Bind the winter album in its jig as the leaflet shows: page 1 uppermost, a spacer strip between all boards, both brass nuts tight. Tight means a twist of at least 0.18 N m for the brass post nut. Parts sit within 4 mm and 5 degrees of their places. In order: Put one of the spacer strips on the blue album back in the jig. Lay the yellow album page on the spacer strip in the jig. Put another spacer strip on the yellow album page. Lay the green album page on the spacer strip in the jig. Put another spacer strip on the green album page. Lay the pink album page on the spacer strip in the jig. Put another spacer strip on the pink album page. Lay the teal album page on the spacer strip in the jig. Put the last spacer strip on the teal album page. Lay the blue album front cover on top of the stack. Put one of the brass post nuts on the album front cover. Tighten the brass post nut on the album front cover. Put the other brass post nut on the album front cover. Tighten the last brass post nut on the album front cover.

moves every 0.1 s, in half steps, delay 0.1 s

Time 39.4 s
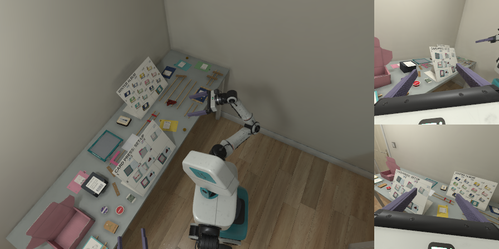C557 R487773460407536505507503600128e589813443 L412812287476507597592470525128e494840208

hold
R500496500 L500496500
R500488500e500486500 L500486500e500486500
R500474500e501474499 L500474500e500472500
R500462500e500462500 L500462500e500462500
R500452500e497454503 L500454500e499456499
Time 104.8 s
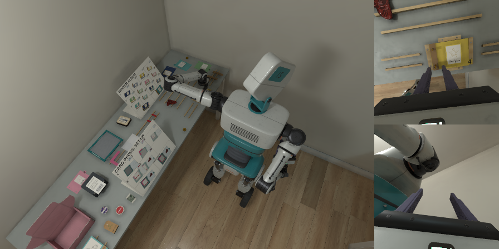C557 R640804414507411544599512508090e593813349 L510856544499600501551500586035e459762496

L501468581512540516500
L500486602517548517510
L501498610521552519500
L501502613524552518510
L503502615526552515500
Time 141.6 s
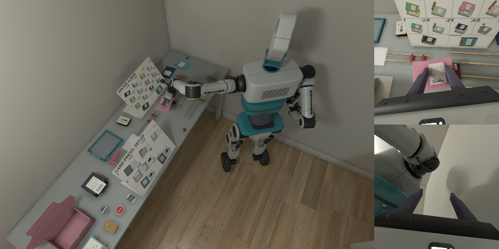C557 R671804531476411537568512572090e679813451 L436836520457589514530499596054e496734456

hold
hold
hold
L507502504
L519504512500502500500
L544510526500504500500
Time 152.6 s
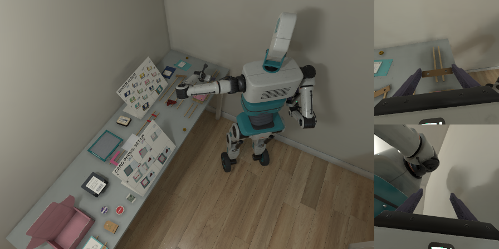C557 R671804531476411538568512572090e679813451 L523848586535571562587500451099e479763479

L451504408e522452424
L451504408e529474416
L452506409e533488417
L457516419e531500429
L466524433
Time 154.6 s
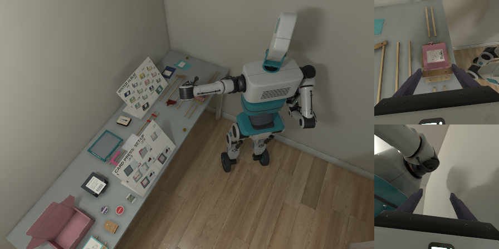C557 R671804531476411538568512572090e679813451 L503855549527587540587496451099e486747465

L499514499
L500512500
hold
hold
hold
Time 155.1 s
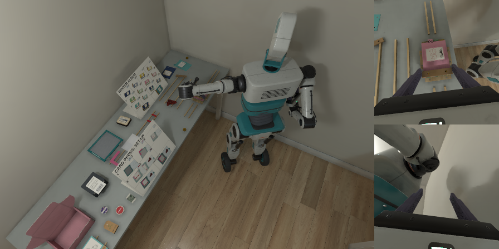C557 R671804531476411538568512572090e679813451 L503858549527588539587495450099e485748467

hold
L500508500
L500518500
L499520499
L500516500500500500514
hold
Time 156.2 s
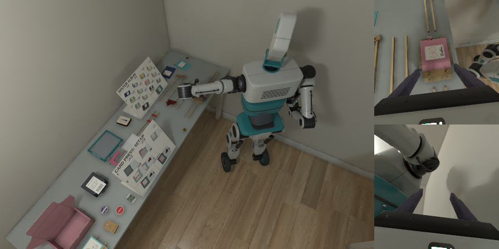C557 R671804531476411538568512572090e679813451 L503862549527588539587495451113e483750469

L500500500
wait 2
L500492500
L500478500
L499454507500498500500
L496438520501494499495
L485448553504484498500
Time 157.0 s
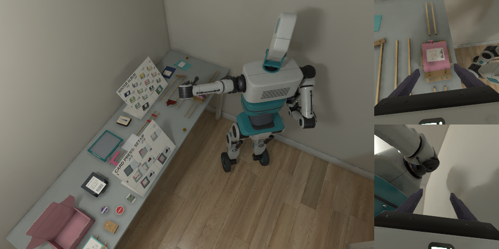C557 R671804531476411538568512572090e679813451 L503855550526588540588496452113e485747467

L475466585507476498489
L469484604508470497500e477540538
L465494608510466498494
L466498611511464499500
L464502610511462499494
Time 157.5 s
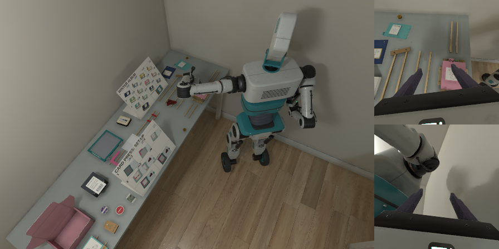C557 R671804531476411538568512572090e679813451 L495848575516584551597496475096e481753473

L463504611513460501500
L461504610514458502495
L458502610513456503500
L458504610514452505500
L457504609516448506500
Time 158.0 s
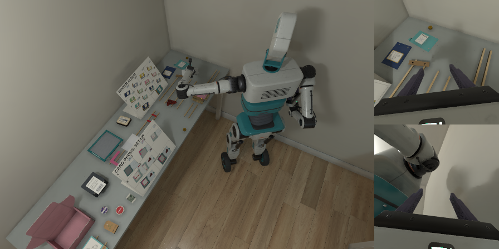C557 R671804531476411538568512572090e679813451 L485849604494578562599497513085e478773489

L457506606515446508500
L455506605515442510500e542584609
L457508603515440513500
L459510603513444512500
L466518596511450512500e584536631
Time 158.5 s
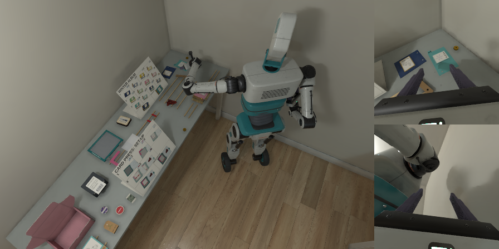C557 R671804531476411538568512572090e679813451 L473852633456569558579499561085e487796516

L474520584508460512500e580498624
L479514572505472510500e574480606
L484508548505484507500e555484570
L493504526502492504500
L495502512
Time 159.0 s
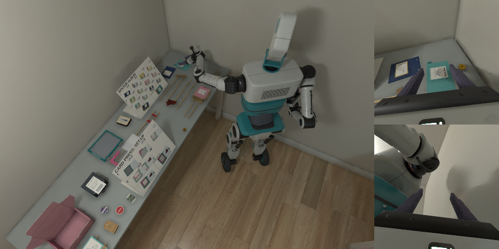C557 R671804531476411538568512572090e679813451 L467856651437562546559500581085e507798546

L499500504501500501500
hold
hold
hold
L499510501
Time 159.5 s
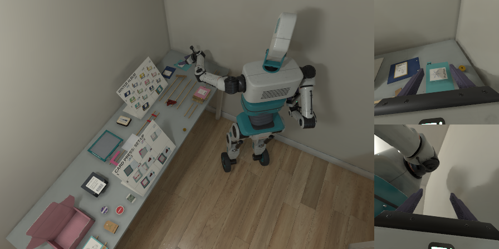C557 R671804531476411538568512572090e679813451 L466856652436561546558500581085e509797548

L497520503e509498511
L495536506e520496520
L495546509500500500500e533498526
L495538506e530500524
L497522503
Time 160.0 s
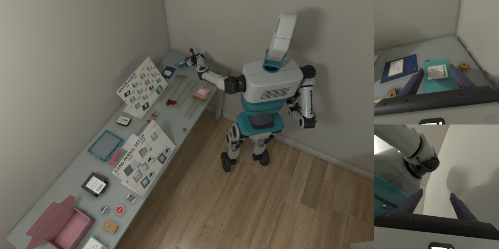C557 R671804531476411538568512572090e679813451 L465864653436561546558500581085e514797551

L499510501
L500504500
hold
L500502500500500500460
L500502500500500500460
L500502500500500500460
hold
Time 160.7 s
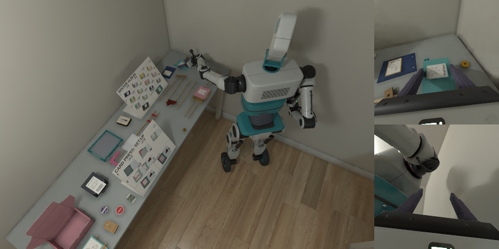C557 R671804531476411538568512572090e679813451 L465866654436561546558500581085e516798553

L500502500499500499460
L500502500499500499490
L500502500500500500490
L500502500500500500490
hold
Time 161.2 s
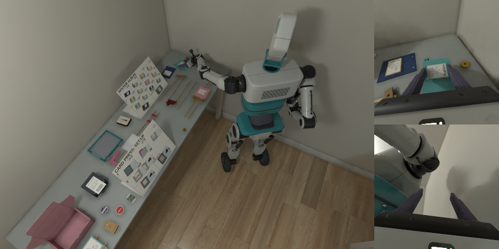C557 R671804531476411538568512572090e679813451 L465866654436561546558500582070e516798553

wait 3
L500492500
L500480500
L497454500
L500434497500502500500e452464482
L502426489500512500500
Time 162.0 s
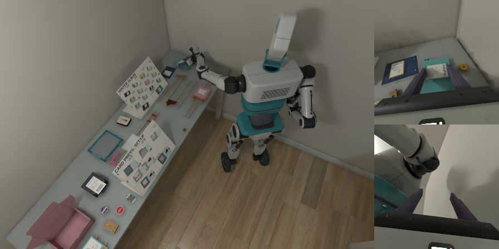C557 R671804531476411538568512572090e679813451 L465859654436561546558500581070e513796552

L503432476499526499500
L506452457499542499500
L512472438499554499500
L521488422499560499500
L527492412499562499500
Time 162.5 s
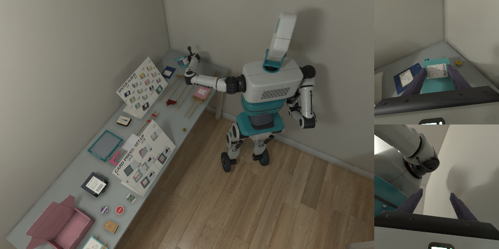C557 R671804531476411538568512572090e679813451 L467846643455562565582500557070e490786531

L532496403499560499500
L532496400499556499500
L527498415500546497500
L523502429501536499500
L522504436500530500500
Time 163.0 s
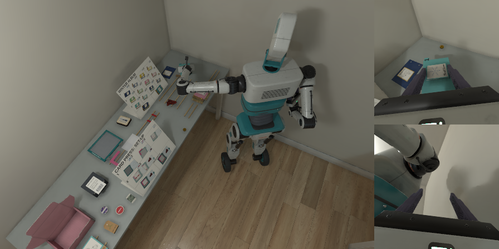C557 R671804531476411537568512572090e679813451 L475845618491562578599500512070e478775498

L518504441500526500500
L515504447500524500500
L514504451500522500500
L516504452500520500500
L517506448500522500500
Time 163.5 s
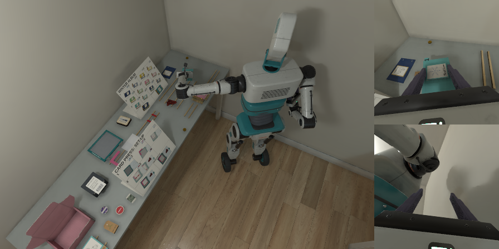C557 R671804531476411538568512572090e679813451 L479846603508562578599500489070e478769485

L518508438500524500500
L519508434500526500500
L523510426500528500500
Re501500501 L526514411501532499500e514500448
L525516405501532499500
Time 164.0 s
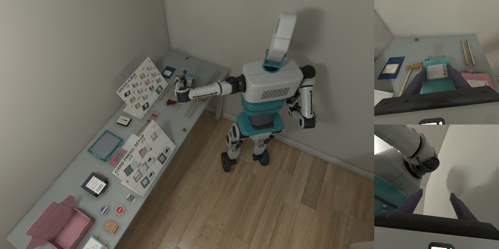C557 R671804531476411538569512572090e679813451 L485849584526563573594500467070e480765475

L522516415501526499500
L517518432500518500500
L510512458500510500500
L504506480
hold
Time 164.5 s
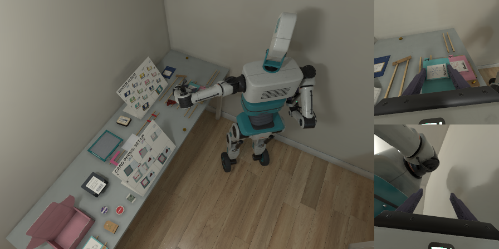C557 R671804531476411538568512572090e679813451 L489852567539561569587500451070e483765464

hold
hold
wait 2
L508500499
L518500497
L535500494
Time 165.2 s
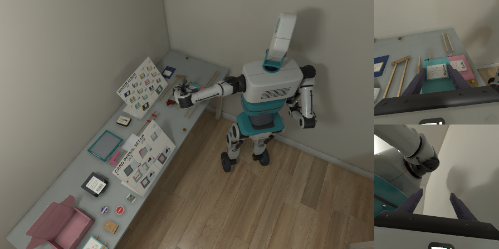C557 R671804531476411538568512572090e679813451 L491853566539562568587500451070e483765464

L553500491501500499500
L563502489
L564502488
L560504489
L550506491
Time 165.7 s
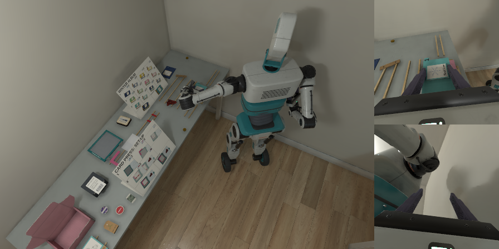C557 R671804531476411538568512572090e679813451 L506853564539561569587500451070e485764460

L531512495
L510516498
L500514500
L500510500
hold
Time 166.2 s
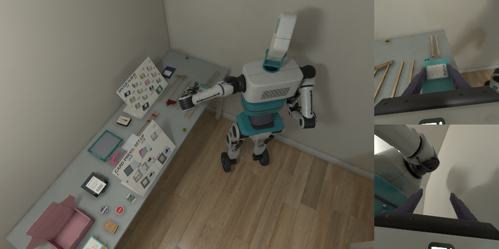C557 R671804531476411538568512572090e679813451 L511856563539561569587499451070e485765460

hold
hold
L500506500
L500514500
L500516500
L500512500500500500514
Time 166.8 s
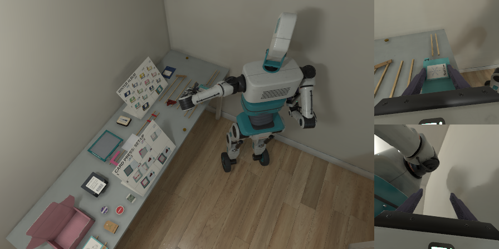C557 R671804531476411538568512572090e679813451 L511858563539561569587499451070e485766461

hold
L500502500
hold
hold
hold
